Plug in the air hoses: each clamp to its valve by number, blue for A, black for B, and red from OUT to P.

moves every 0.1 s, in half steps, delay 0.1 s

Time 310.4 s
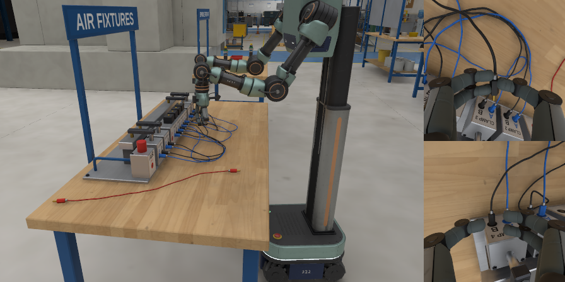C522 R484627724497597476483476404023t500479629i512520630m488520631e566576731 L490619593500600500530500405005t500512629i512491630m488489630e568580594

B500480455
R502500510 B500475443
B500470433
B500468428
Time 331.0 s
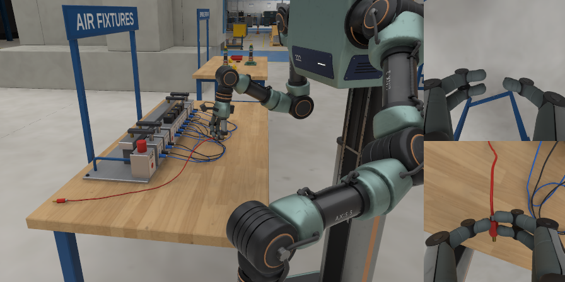C522 R504616540485599497463497593005t500487630i512507630m488510630e583589561 L514629335501600500584499445023t500520630i512481630m488481631e580564379

R470500497508444502500
R470500497508444504500
R470500495508444504500
R470500495508444502500
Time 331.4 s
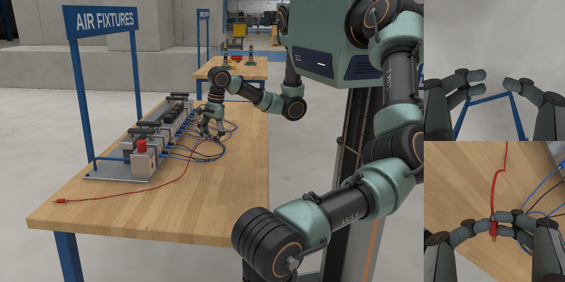C522 R497616539485599497430491571005t500487630i512507630m488510630e576590559 L515629333500600500584500446023t500520630i512481630m488481631e580563378

R470498495508444502500
R470498495508444502500
R470500495508446502500
R470500495508444502500
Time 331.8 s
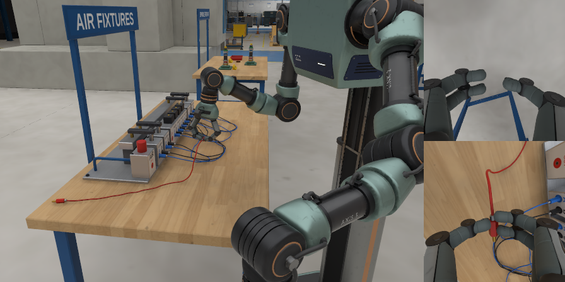C522 R490616537485599497408487537005t500487630i512507630m488510630e570590557 L515629333500600500584500446023t500520630i512481630m488481631e580563378

R470500497508444502500t500524479m500479486
R470500497508444502500
R468500497508444502500
R470498495508446504500
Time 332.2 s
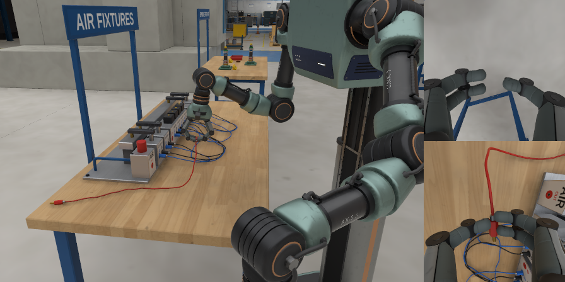C522 R484616536486599497401486497005t500487630i512507630m488510630e563590555 L515629333500600500584500446023t500520630i512481630m488481631e580563378

R470498495508446504500
R470500495508444502500
R468498495508444502500
R470500495508446502500
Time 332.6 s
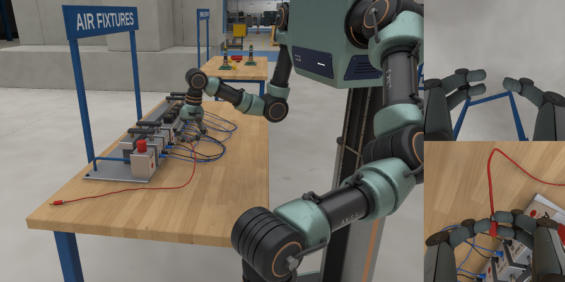C522 R477616534485599497410485458005t500487630i512507630m488510630e557589553 L515629333500600500584500446023t500520630i512481630m488481631e580563378

R470500495508446502500
R470498495508444502500
R470498495508444502500
R470500495508444502500
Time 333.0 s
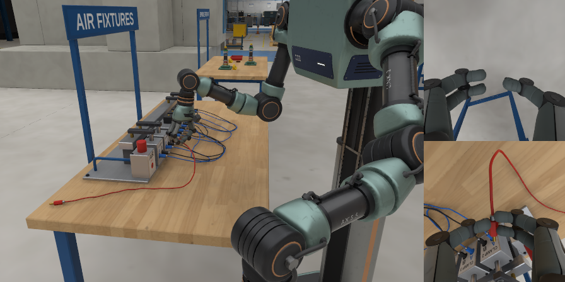C522 R470617533485599498434488426005t500487630i512507630m488510630e551588551 L515629333500600500584500446023t500520630i512481630m488481631e580563378

R470502497508444502500
R470506497506446500500
R472520497506456494500
R474544499506468488500
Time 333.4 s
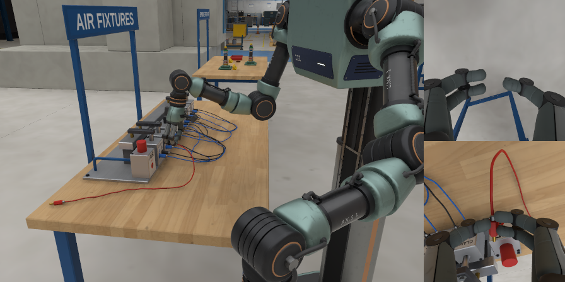C522 R463617532486599497468493406005t500487630i512507630m488510630e545586550 L515629333500600500584500446023t500520630i512481630m488481631e580563378

R478564501505480484500
R482576505503490484500
R484574505502498488500
R486560504
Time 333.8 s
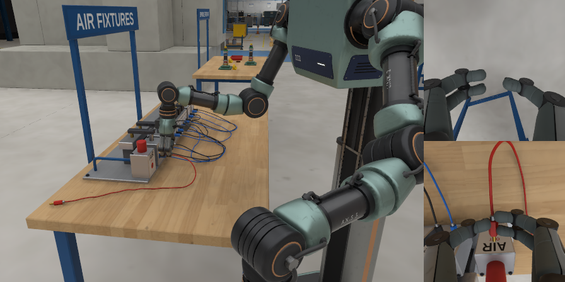C522 R459630531497600499484499401005t500487630i512507630m488510630e537583548 L515629333500600500584500446023t500520630i512481630m488481631e580563378

R490542504
R494526504500500500500
R498512504
hold
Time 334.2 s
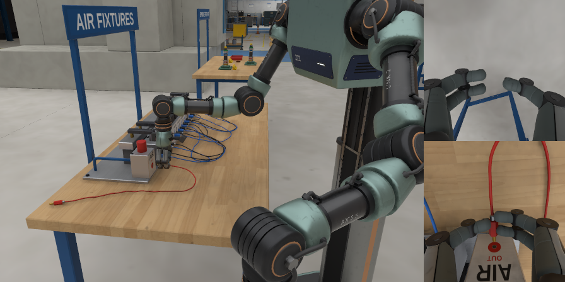C522 R456640532500600500484500401005t500487630i512507630m488510630e534581548 L515629333500600500584500446023t500520630i512481630m488481631e580563378

hold
R502498502
hold
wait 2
L502496506
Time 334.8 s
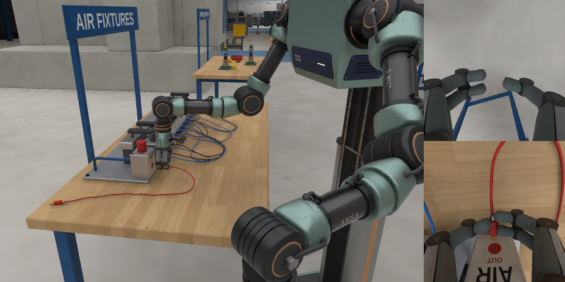C522 R456641532500600500484500401005t500487630i512507630m488510630e534581548 L515629333500600500584500446023t500520630i512481630m488481631e580563378

hold
hold
hold
R498500502
R494500504i500481486
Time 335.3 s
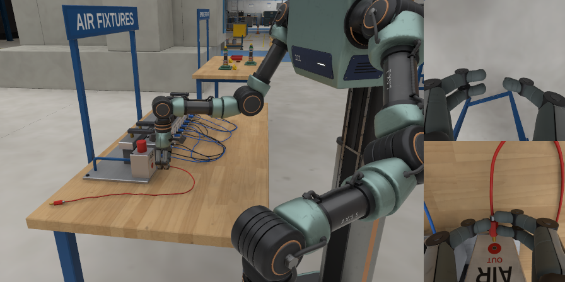C522 R456641532500600500484500401005t500487630i512507630m488510630e534581548 L515629334500600500584500446023t500520630i512481630m488481631e581563378

R488498504
R484498505
R482500507
R484500507
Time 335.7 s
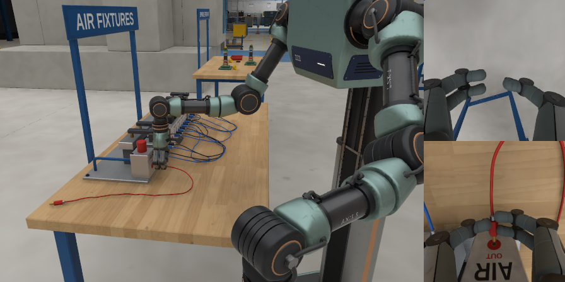C522 R453641532500600500484500401005t500487630i512507630m488510630e532580548 L515629334500600500584500446023t500520630i512481630m488481631e581563378

R482498505
R482496505
R476496507
R466496509
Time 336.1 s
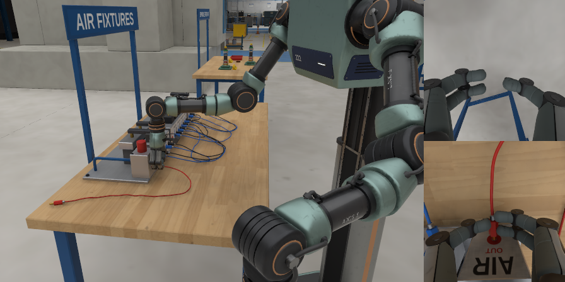C522 R450641533501600500484500401005t500487630i512507630m488510630e528577548 L515629334500600500584500446023t500520630i512481630m488481631e581563378

R462496509
R456494510
R458494509
R456492510
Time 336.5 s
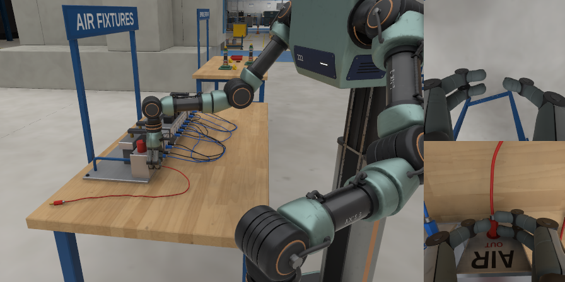C522 R448641533502600500484500401005t500487630i512507630m488510630e523574548 L516629334500600500584500446023t500520630i512481630m488481631e580563379

R456492510
hold
R458492509500502506500
hold
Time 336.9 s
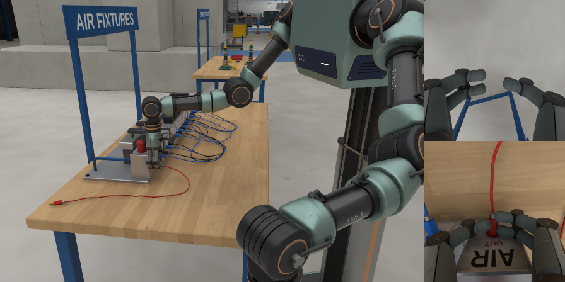C522 R447641533502600500484500401005t500487630i512508630m488510630e522573547 L516629334499600500584501446023t500520630i512481630m488481631e580563379

hold
R470494507
R482496505
R494496502 L492500502
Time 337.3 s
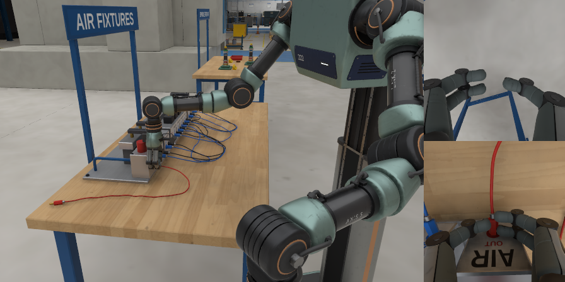C522 R447641533501600500484500401005t500487630i512508630m488510630e523574548 L516629334500600500584500446023t500520630i512481630m488481631e580563379

R504498502
R506498500
hold
hold
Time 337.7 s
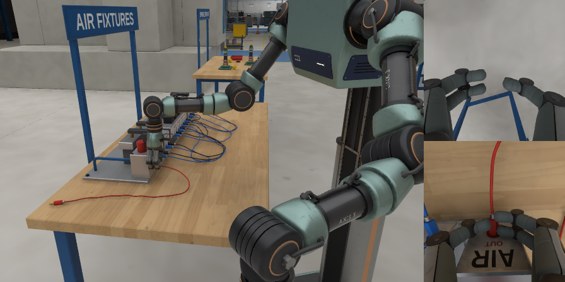C522 R447641533499600500483500401005t500487630i512508630m488510630e526576548 L514629334500600500584500446023t500520630i512481630m488481631e580563379

hold
hold
Rt500513491i500489494m500489494 L502502500500496500500
Rt500500499i500499500m500499500 L504506496500490500500
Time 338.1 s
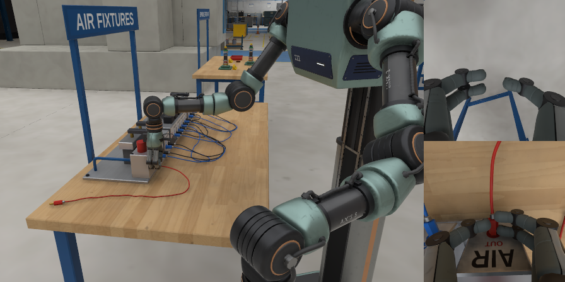C522 R447641533499600500483500401005t500487630i512508630m488510630e526576548 L514629334500600500584500446023t500520630i512481630m488481631e581563378

R504498502t500498500i500501500m500501500 L504514492500484500500
Rt500497500i500503500m500503500 L504518488500480500500
R502500502t500497500i500504500m500504500 L504516490500482500500
R500500502t500493500i500510500m500509500 L504510494498488500500
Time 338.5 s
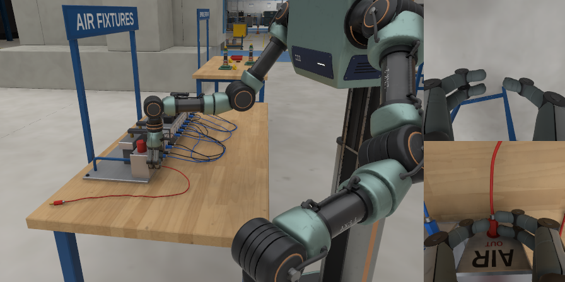C522 R448641533500600500483500401009t500485630i512509630m488512631e526576548 L515633332500600501590500456023t500520630i512481630m488481631e578563379

R500492502i500510500m500507500 L502504498498494500500
R502484502t500496500
R504472502t500499500
R506460502
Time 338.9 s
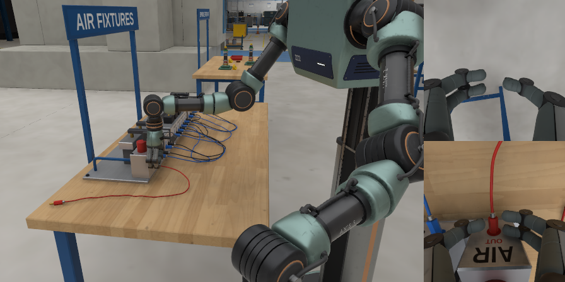C522 R448639533500600500483500401023t500479630i512519630m488519631e526576548 L515634331500600500592500460023t500520630i512481630m488481631e577563379

R514448500t500501500
R518440499
R520434497
R516428499
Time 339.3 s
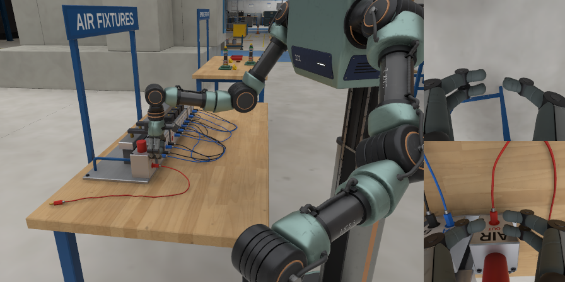C522 R450628533499600500483500401023t500479629i512519631m488519631e528578548 L515634331500600500592500460023t500520630i512481630m488481631e577563379

R510440500
R504458502
R502476502
hold
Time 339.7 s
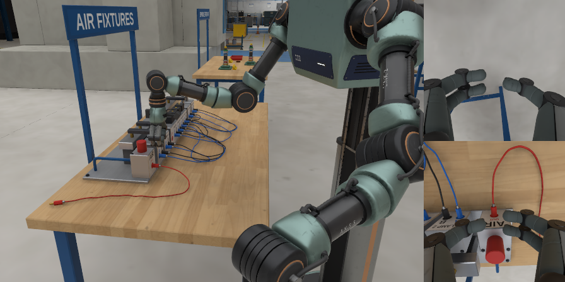C522 R452617532499600500483500401023t500479629i512519631m488519631e528578548 L515634331500600500592500460023t500520630i512481630m488481631e577563379

hold
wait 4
R502500504
hold
hold
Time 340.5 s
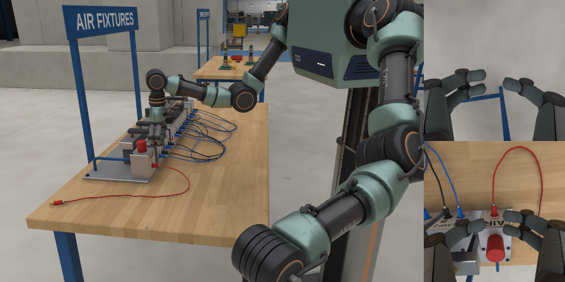C522 R452617533500600500483500401023t500479629i512519631m488519631e528577548 L515634331500600500592500460023t500520630i512481630m488481631e577563379

hold
B498499496
B493498485
B486496469
R504496506500500500500 B479493453
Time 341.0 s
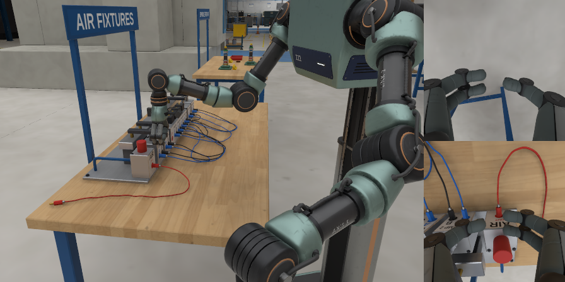C522 R454617537500600500480500402023t500479629i512519631m488519631e530578550 L511635334501600500591500457023t500520630i512481630m488481631e576563380

B473491441
B469491432
B467491428
B468491429
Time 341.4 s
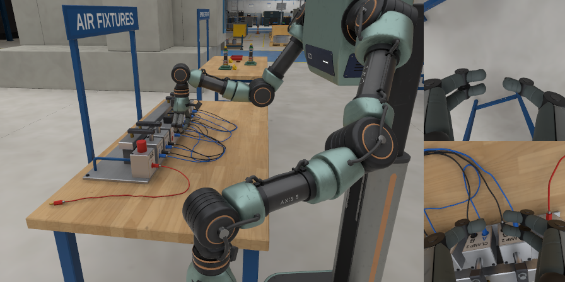C522 R474617569500600500464500407023t500479629i512519631m488519631e549578566 L495634358500600500582499442023t500520630i512481630m488481631e568563391

B470491432
B474493442
R500500500 B480494454
B487496471
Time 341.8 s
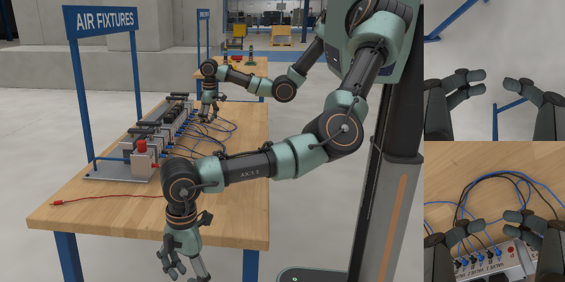C522 R501617596500600500447500415023t500479629i512519631m488519631e574577581 L483634385500600499570499428023t500520630i512481630m488481631e559563405

B495498486
B504500494
B515501490
B525501482
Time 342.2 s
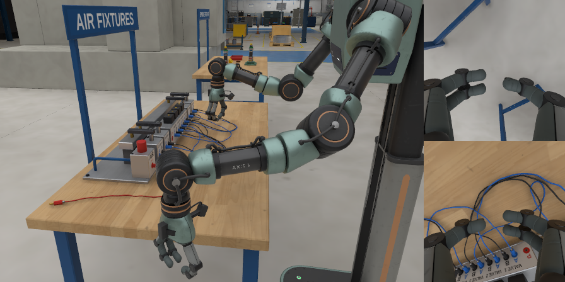C522 R506617602500600500444500417023t500479629i512519631m488519631e581577584 L479634392500600500567500425023t500520630i512481630m488481631e556563410

B535501473
L498498506500500500500 B543501466
B551501460
B555501456
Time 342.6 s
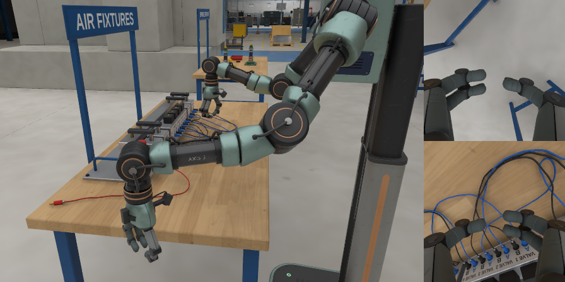C522 R499617615500600500437500422023t500479629i512519631m488519631e574577590 L455634408500600500560500420023t500520630i512481630m488481631e536563418

B560500453
B561500451
B563500450
B560501451
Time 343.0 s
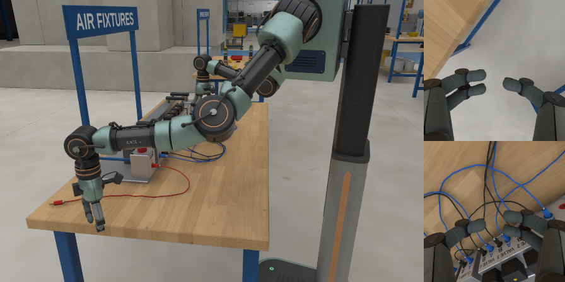C522 R490617637500600500427500432023t500479629i512519631m488519631e562577602 L418634438500600500549500413023t500520630i512481630m488481631e501563436

B557501454
B553501458
B547501463
B539501469
